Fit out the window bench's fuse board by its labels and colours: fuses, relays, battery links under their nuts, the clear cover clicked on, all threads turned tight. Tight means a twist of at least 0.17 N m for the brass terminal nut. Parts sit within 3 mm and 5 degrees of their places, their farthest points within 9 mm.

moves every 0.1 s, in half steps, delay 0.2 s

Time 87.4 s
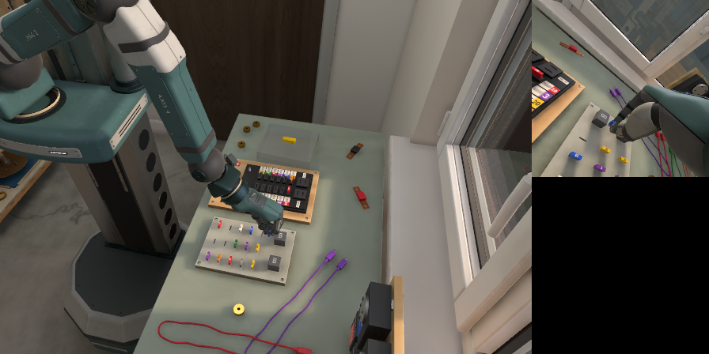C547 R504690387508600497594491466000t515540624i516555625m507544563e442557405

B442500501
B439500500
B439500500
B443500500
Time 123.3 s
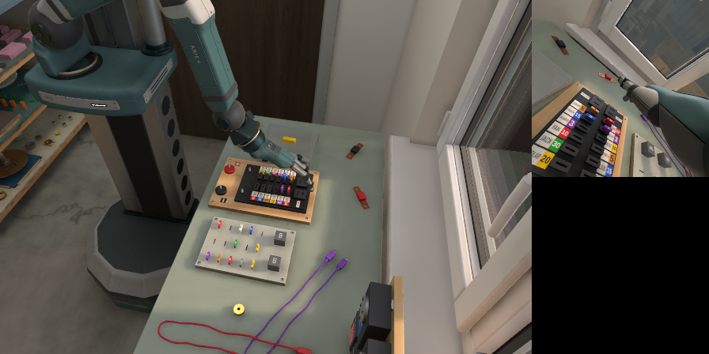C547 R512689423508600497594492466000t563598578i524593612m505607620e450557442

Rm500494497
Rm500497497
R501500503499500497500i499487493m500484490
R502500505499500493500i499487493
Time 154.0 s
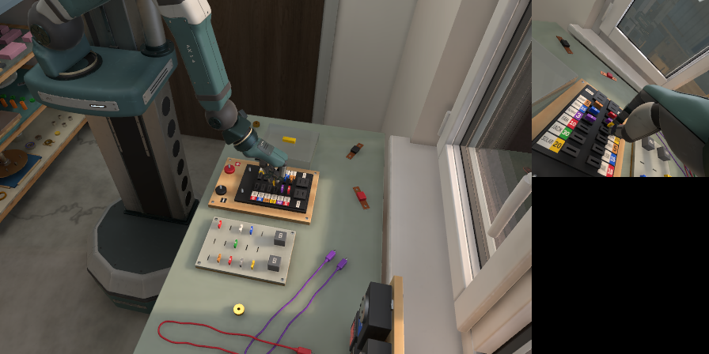C547 R508689424508600497594491466000t516536625i517551625m507545563e449556442

Rt502513496i501496498
hold
hold
R503508499499500502500
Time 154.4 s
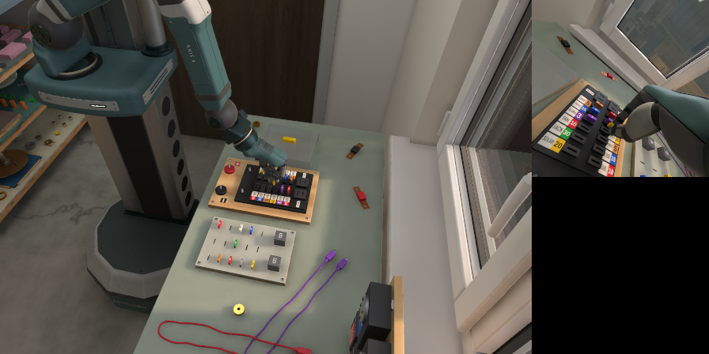C547 R508689425508600497594491466000t516536625i517551625m507545563e449556442

R504514495500498504500
R504518495499498506500
R503516497
hold
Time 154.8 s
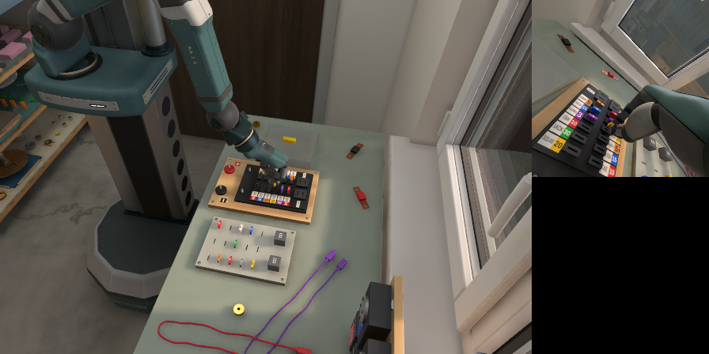C547 R508691424507600497594493467000t516536625i517551625m507545563e450557441

R500502500
hold
hold
R498504499
R498506499
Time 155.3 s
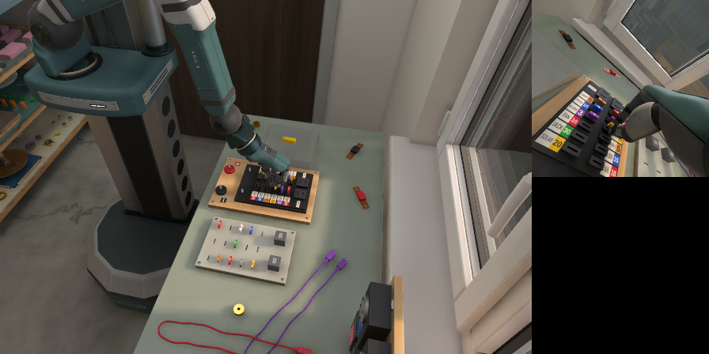C547 R509693424505600497594494467000t516536625i517551625m507545563e451559441

R498506499
hold
hold
R497506501t502517494i500494497
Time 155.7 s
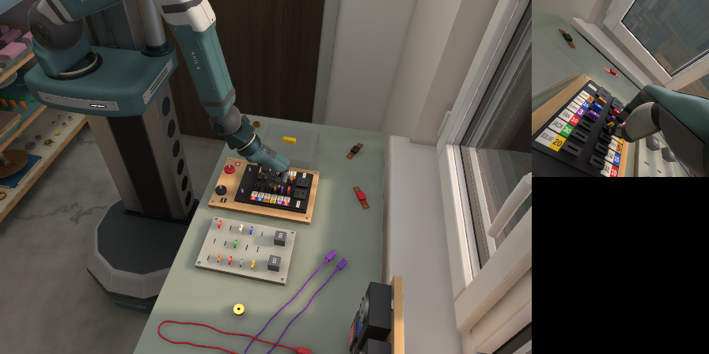C547 R508694424505600497594494467000t516536625i517551625m507545563e451559441

R497510501t503523490i502487493
R497510501t504526489i503484492
Rt504524490i504482491
Rt504520491i504479490
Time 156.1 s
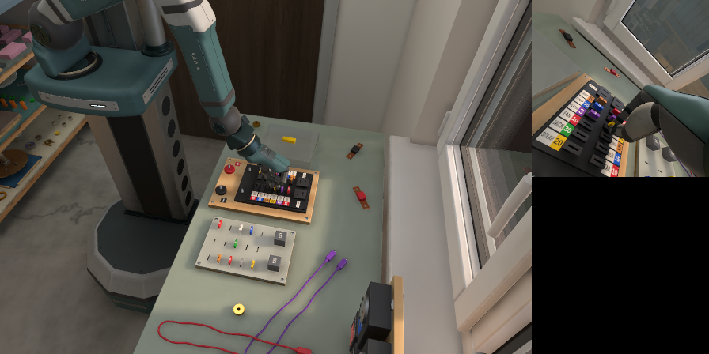C547 R508694424505600497594494467000t516538624i516552626m507545563e451560441

Rt503519492i504479491
hold
R497506501
hold
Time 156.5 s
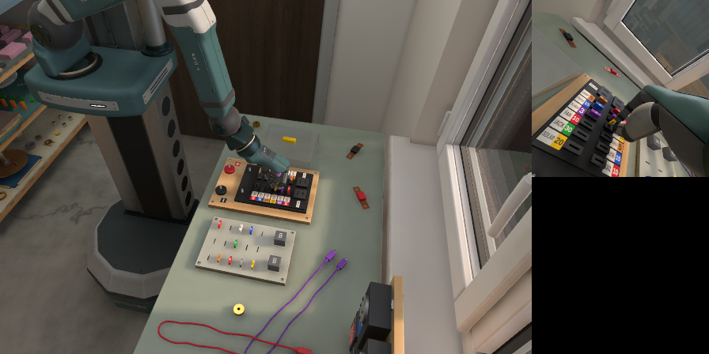C547 R508694424505600497594494467000t516541623i516554626m507545563e451560441

R495506502
R495508502
Ri504477490
hold
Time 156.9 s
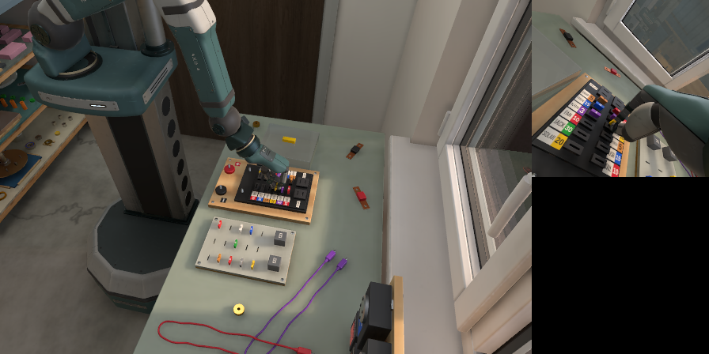C547 R508694424506600497594494467000t516541623i516555626m507545563e451560441

hold
R495508502
R492508503
hold
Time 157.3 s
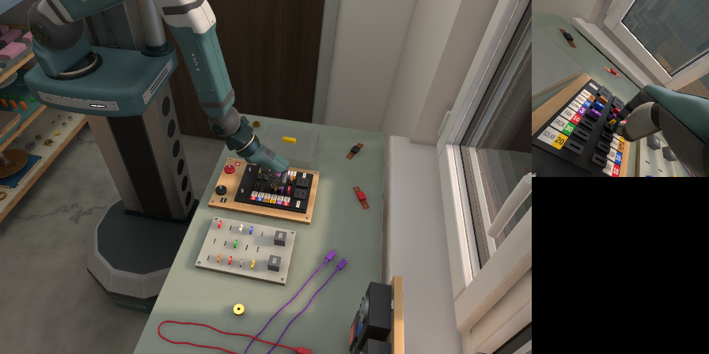C547 R508694424506600497594493467000t516542623i517555626m507545563e451560441

hold
hold
R492510503t505527486i506466481
R492512503t506533480i508460474
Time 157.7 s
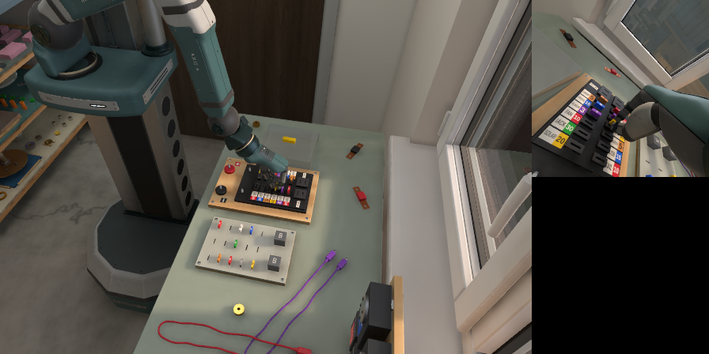C547 R508694424506600497594493467000t516542623i517555626m507545563e451560441

R492514503t506534480i508459473
R489514504
R489518504i509459474
R487524505
